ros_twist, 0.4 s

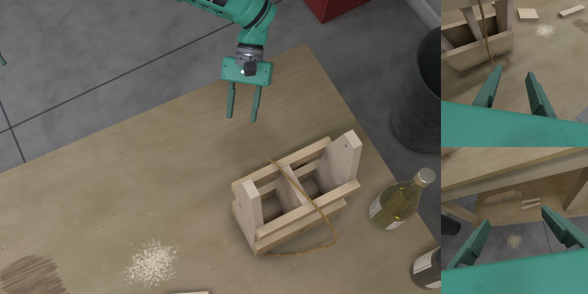R 309 -233 64, 53 62 -59, 73 -68 -6, 104. L 325 490 151, 79 6 -61, 0 -99 -11, 47. Camera 820 600 1188, -37 -12 -92, -25 97 -3

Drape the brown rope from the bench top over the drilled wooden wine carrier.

right_twist: {linear: {x: 0.000, y: 0.000, z: 0.000}, angular: {x: 0.00, y: 0.00, z: 0.00}}
right_gripper: {position: 0.104}
left_twist: {linear: {x: -0.172, y: -0.019, z: 0.106}, angular: {x: 0.14, y: 0.07, z: 0.16}}
left_gripper: {position: 0.099}
